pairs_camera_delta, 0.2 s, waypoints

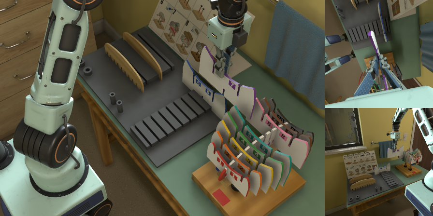R 167 -107 1167, 1 61 80, 80 -48 35, 5. Base. Camera 1195, -1 -61 -80

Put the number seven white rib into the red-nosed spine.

position x=+26 y=+9 z=-47 rotation rx=-0.2 ry=+0.1 rz=+0.0 grip=-5
